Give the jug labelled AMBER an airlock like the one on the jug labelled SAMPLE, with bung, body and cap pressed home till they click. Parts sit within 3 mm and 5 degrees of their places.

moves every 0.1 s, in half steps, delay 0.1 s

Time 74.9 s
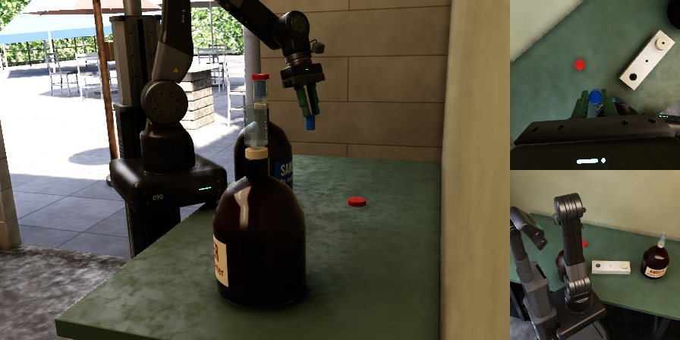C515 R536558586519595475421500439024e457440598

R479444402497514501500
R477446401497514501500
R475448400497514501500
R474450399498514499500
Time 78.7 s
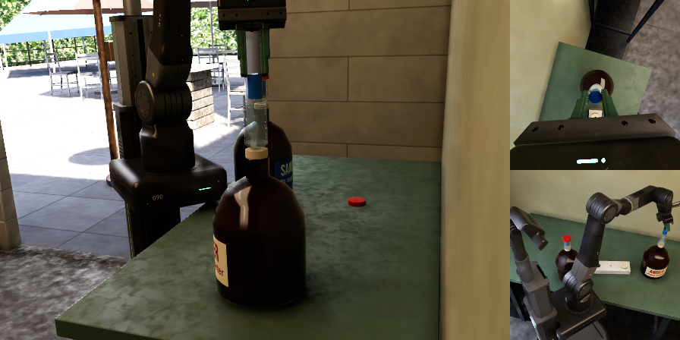C515 R502522467501595468400500495024e460445566

R499530502
R499534502
R499532502
R499526502
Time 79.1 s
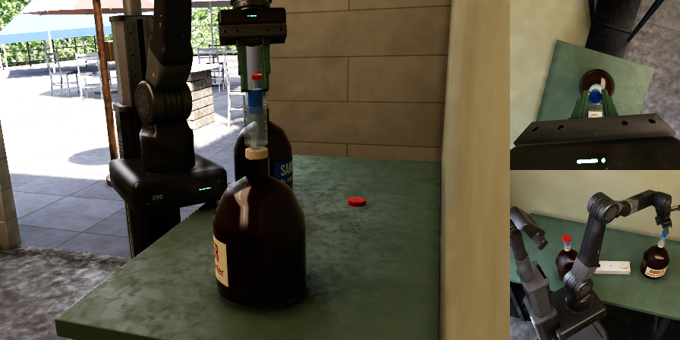C515 R502529467501595468400500495024e461445564

R499516502
R497508501500500500513
R497502501
hold
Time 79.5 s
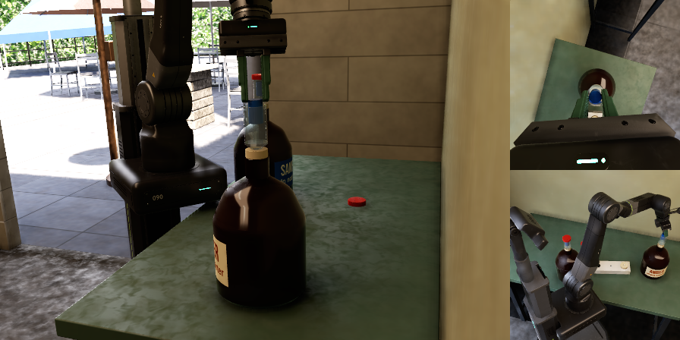C515 R502532467501595468400500495024e461446564

hold
hold
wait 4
R499496506500500500529
R500492512
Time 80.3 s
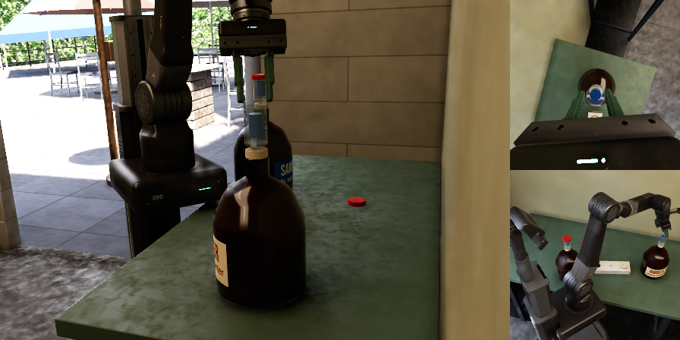C515 R502532467501595468400500495037e461446564

R500482528
R503476546500498500500
R514482571500496500500
R526496590500496500500
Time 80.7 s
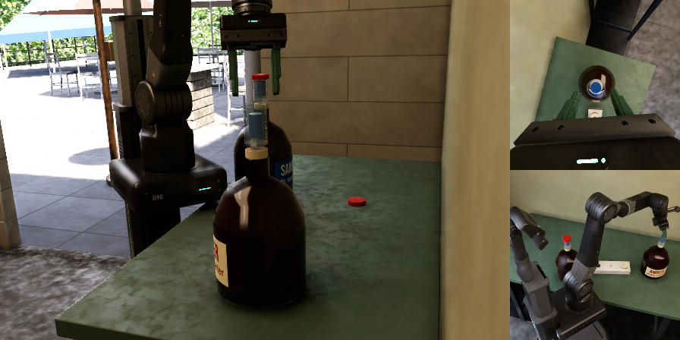C515 R503528474502595468400500494066e458443571

R536512597500494500500
R543526597500492500500
R548538593501492498500
R547546590503492499500
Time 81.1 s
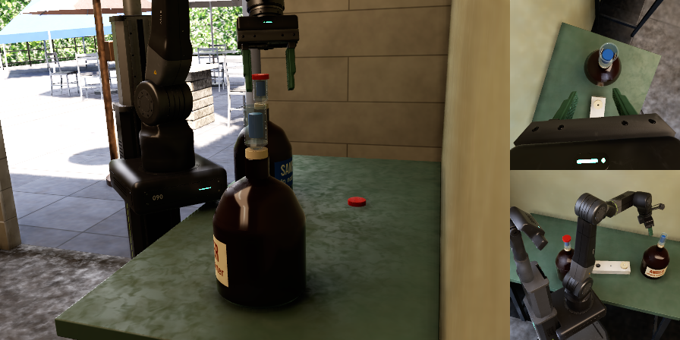C515 R510531492503595468400500491066e456441578

R547552586502492501500
R550554585500492500500
R549556582501492498500
R547558581501492498500
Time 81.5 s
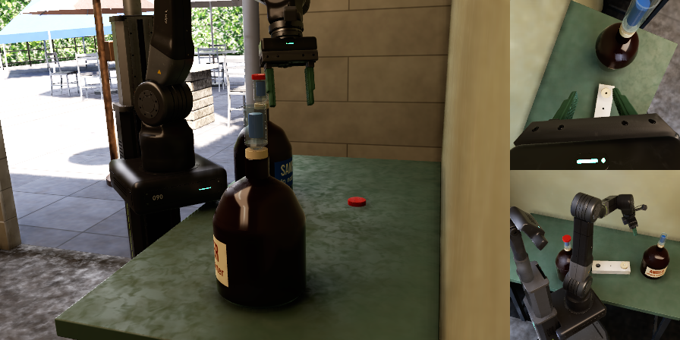C515 R522543513504595468401499484066e459441583

R548562579501492498500
R548562579503492499500
R547564578502490501500
R547564578500490500500
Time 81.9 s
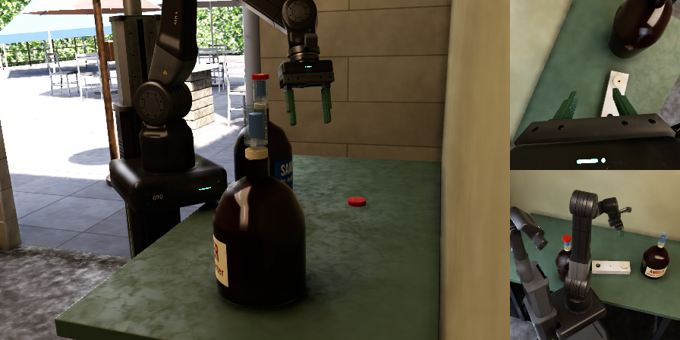C515 R531555528506595469402500479066e466443584

R545564577501492498500
R545566577501492498500
R543568576501492498500
R543568576501492498500
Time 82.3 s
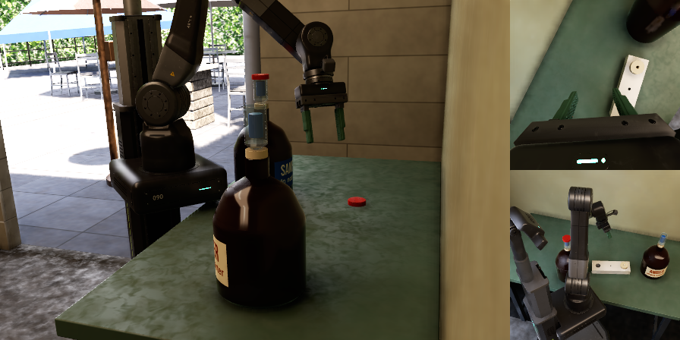C515 R542569544508595469404499473066e478447587

R543566576503492499500
R543568576503492499500
R542568575501490498500
R539568576501492498500
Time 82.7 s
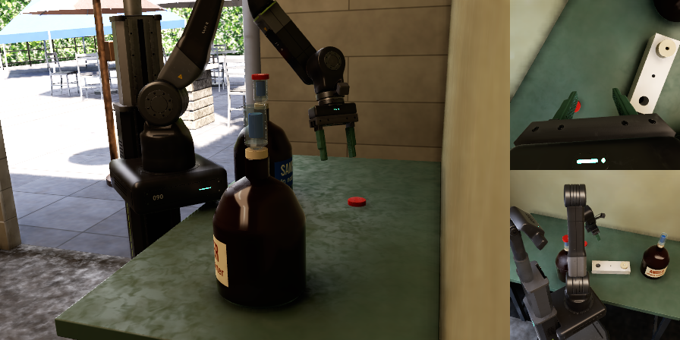C515 R551583561510595470405499467066e493454593

R537566575501492498500
R535562571501492498500
R527552560500494500500
R519540546502496501500
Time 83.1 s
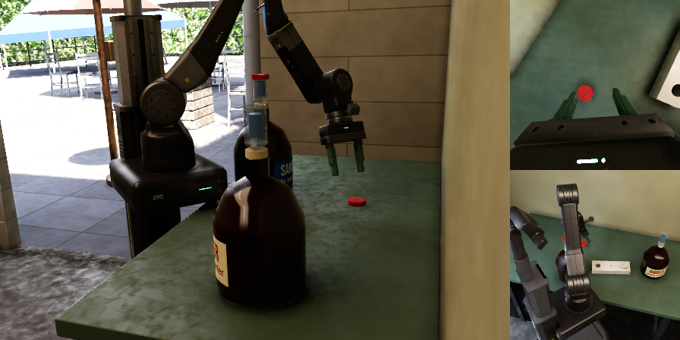C515 R560599578512595470408500461066e509465604

R512522528
R505510512501498498500
hold
R500500500
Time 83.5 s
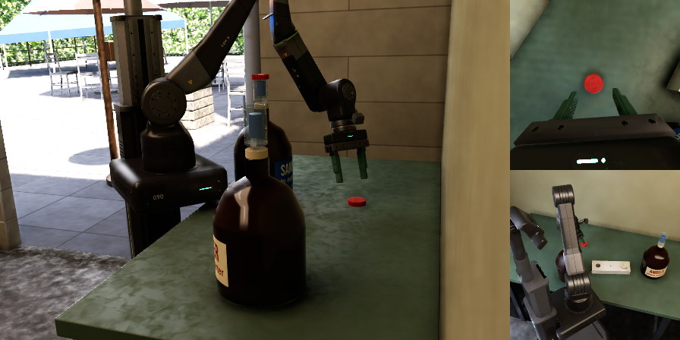C515 R563604583512595471408500460066e511468606

hold
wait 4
R498500496
hold
hold
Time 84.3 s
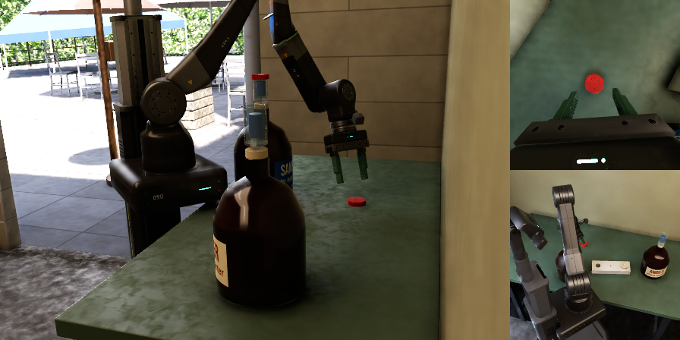C515 R563604583513595471408500460066e511468606

hold
R498502499
R500508496
R504524489
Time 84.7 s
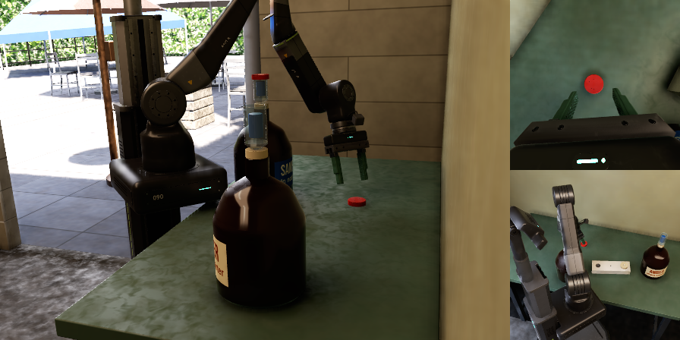C515 R563604583513595471409500460066e512468606

R509540484
R508550482
R507548483
R504532489
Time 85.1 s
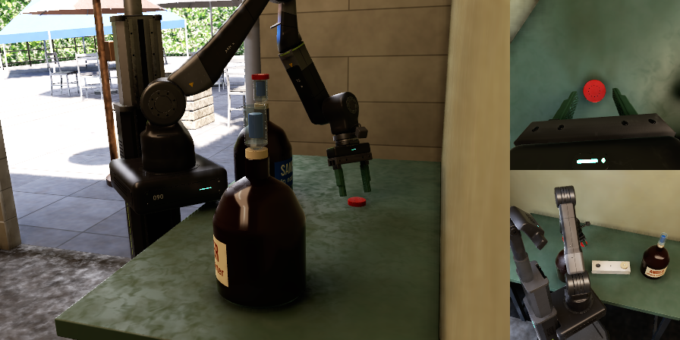C515 R565614579512595471408500460066e520476604

R501516494
hold
R498500499
hold
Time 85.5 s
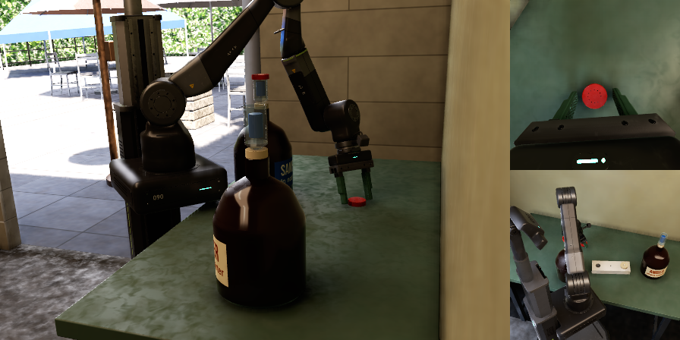C515 R566617579513595471408500460066e521478603

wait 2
R498498499500500500460
R498498499500500500460
R498500499500500500460
hold
R497498501500500500460
R497498501500500500490
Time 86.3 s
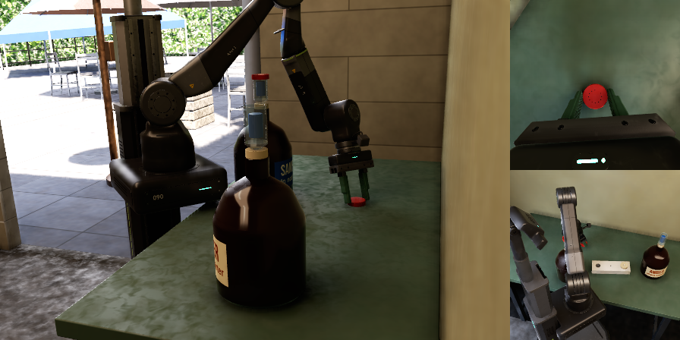C515 R565617578513595471408500460046e521478603

R498496499500500500490
R498494499500500500490
R497480498
R494462494
R488442481
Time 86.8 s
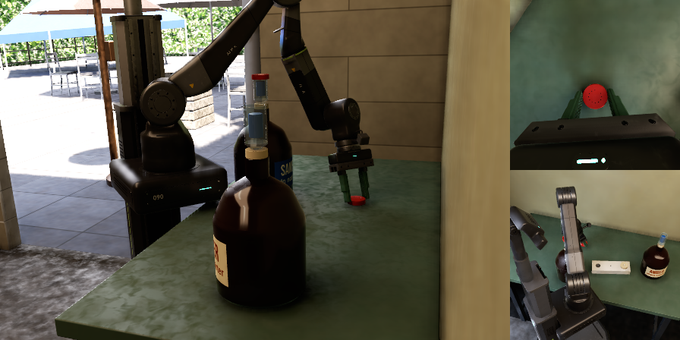C515 R565614578512595471409500460046e518475603

R478426466500502500500
R470418452500504500500
R463416444500504500500
R459420439500504500500
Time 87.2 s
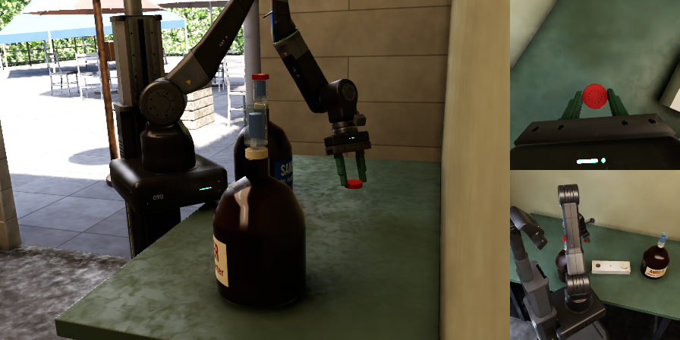C515 R561600572512595471408500461046e509465599

R457422435500504500500
R456426433499504502500
R455426430499506502500
R455428430497506501500
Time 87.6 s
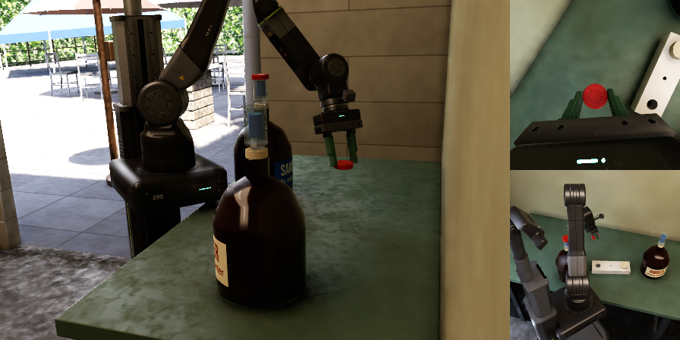C515 R553584558512595471407500463046e494454591

R454430429498506499500
R454432429500506500500
R453432426500506500500
R453432426499506502500
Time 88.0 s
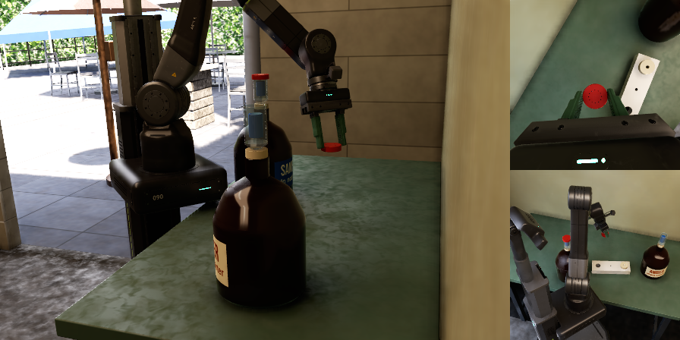C515 R543569543511595471406501467046e479447586

R453432426499506502500
R453434426499506502500
R451436425498508499500
R452436423498508499500
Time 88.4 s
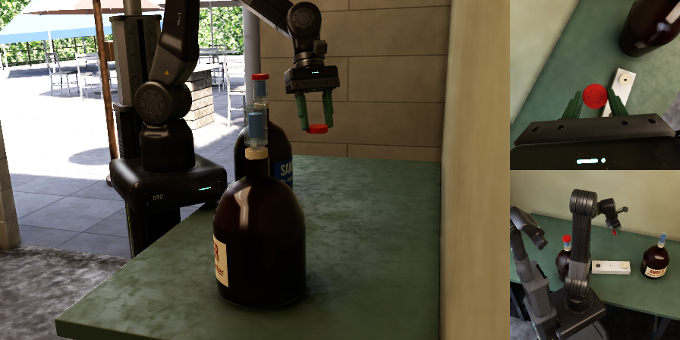C515 R532553526509595470404500472046e463442583

R451438422499508502500
R452440421499508502500
R453442419499508502500
R454446417500510500500
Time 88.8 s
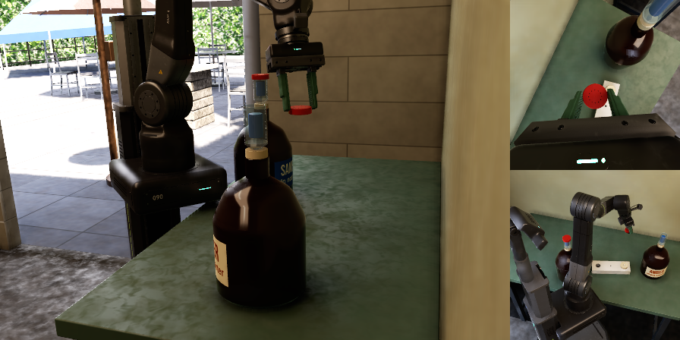C515 R523542511508595470403500477046e458441582

R453450414498510499500
R452456412497510501500
R453462410499510502500
R456472409499512502500
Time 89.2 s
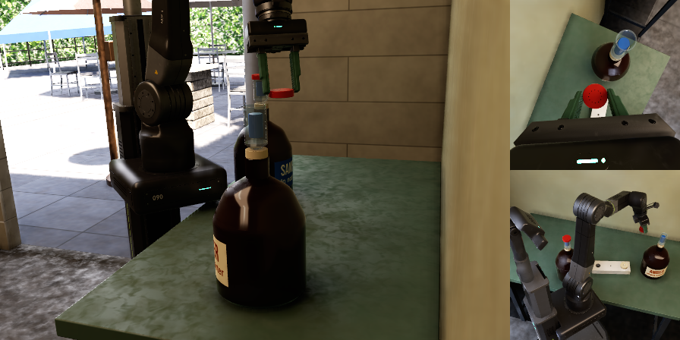C515 R513531493506595469401501483046e456441578

R459484408499514502500
R467496418500512500500
R476504435498508499500
R483506458497506501500
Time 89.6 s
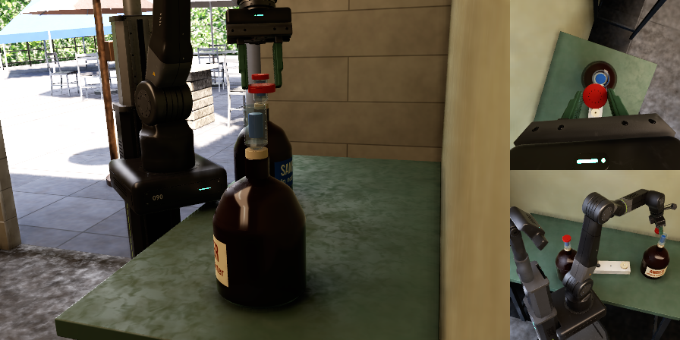C515 R503527472502595469400500493046e460444567

R492504479
R497502494
R498500499
hold
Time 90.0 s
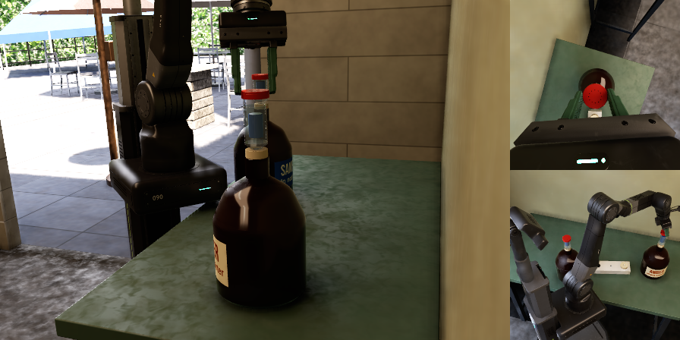C515 R502529468501595468400500495046e461445565

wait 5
R500498504
hold
hold
hold
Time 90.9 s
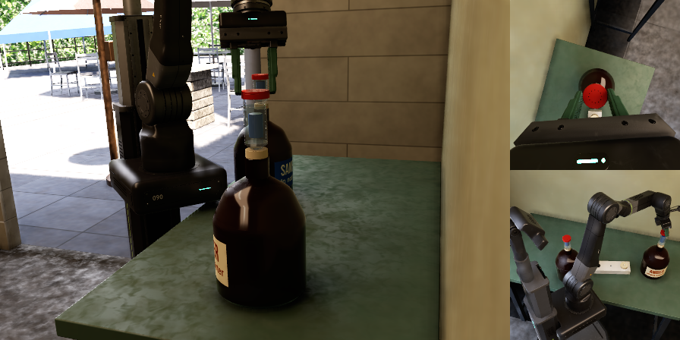C515 R502529468501595468400500495046e461445565

R498500503
R496502502
R496508502501502498500
R497516501
R497520501
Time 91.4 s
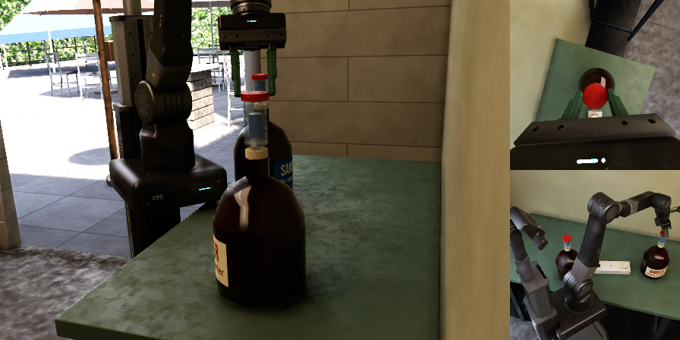C515 R502531468502595469400500496046e461445564

R499520502
R499518502
R498516503
R498516503
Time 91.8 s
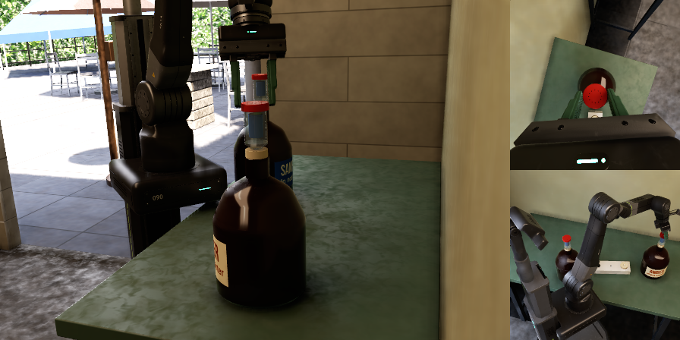C515 R502534468502595468400500496046e462446563

R498520503
hold
hold
hold
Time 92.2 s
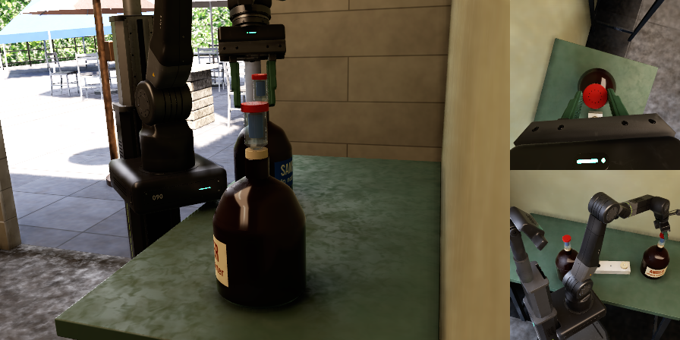C515 R502534468502594467400501496046e462446564

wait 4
R498522503
R498524503
R498526503
hold
R498526503
R498528503
hold
hold
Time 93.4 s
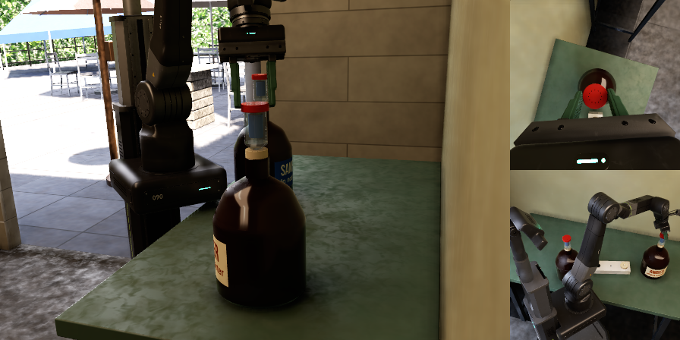C515 R502534468502594467400501495047e461446564

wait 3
R499506502502500501500
R499510502504500500517
R498510503
hold
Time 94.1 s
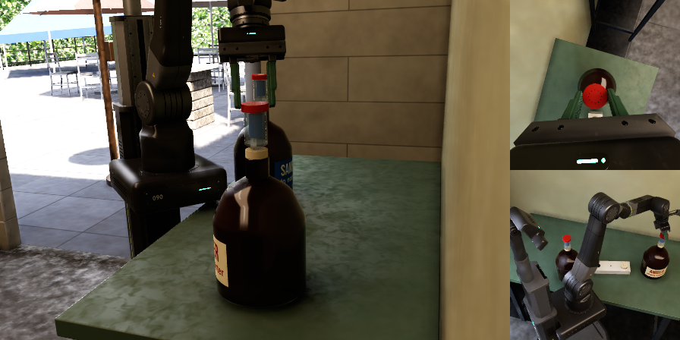C515 R502534468502595467400501495046e461446564

hold
hold
R499498502
R499498502500500500517
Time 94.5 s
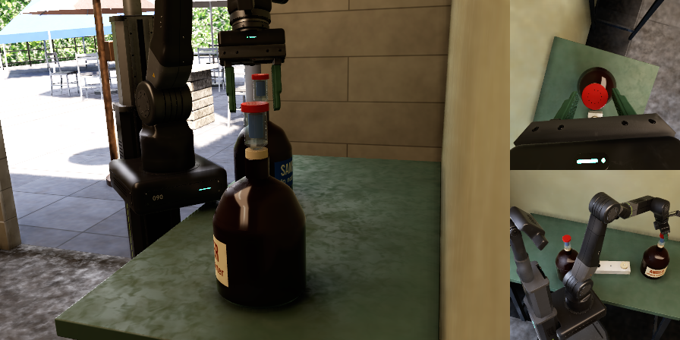C515 R502536468502595468400501495063e462446563

R498498503
R498494508
R499484518
R497472528
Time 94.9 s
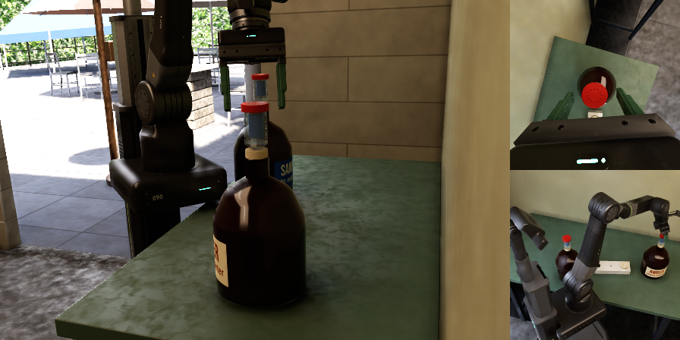C515 R502534469502595468400501495080e461445565

R496462542
R495454553
R496450558
R496450558
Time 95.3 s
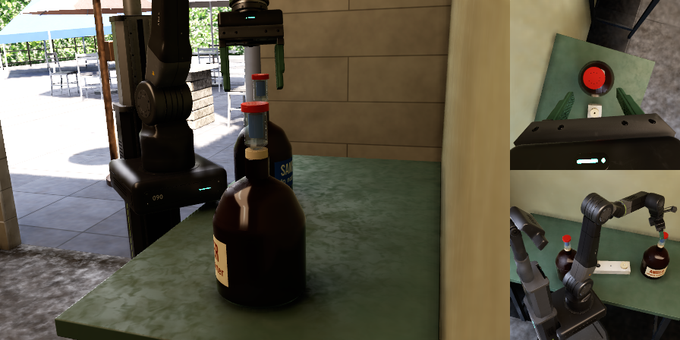C515 R501525480502595468400501495080e455442574

R497460549
R497470537
R498482522
R498492511
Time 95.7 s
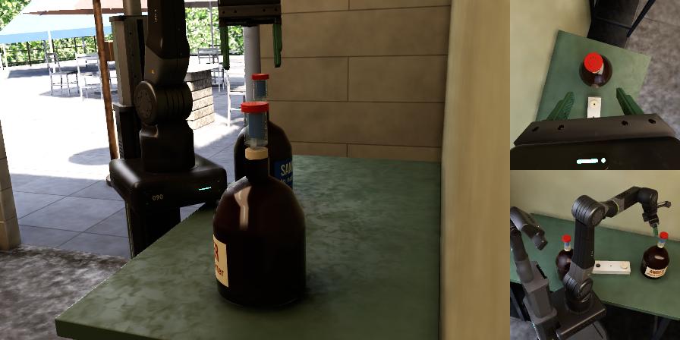C515 R501518488502595468400501495080e450440581

hold
R499500502
hold
hold
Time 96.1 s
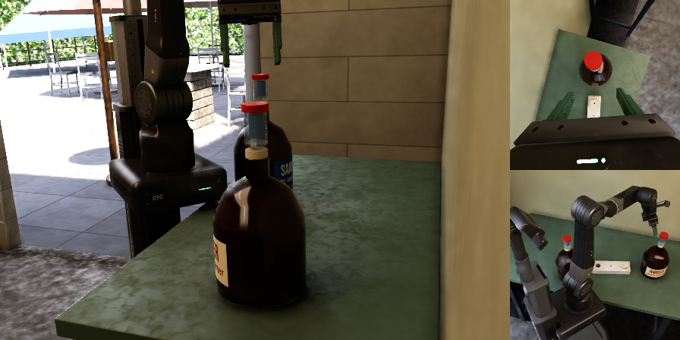C515 R501518488502595468400501495080e450440581

hold
hold
hold
hold
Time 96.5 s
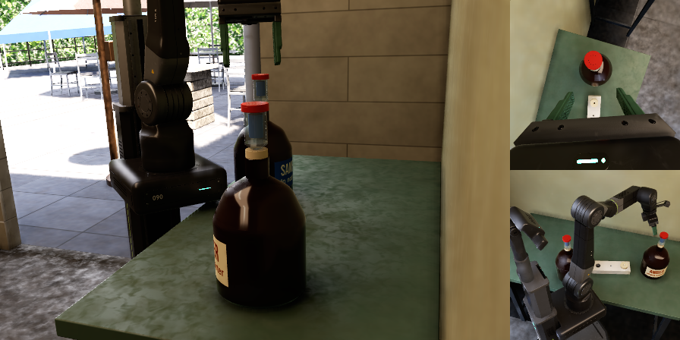C515 R501518488502595468400501495080e450440581

done
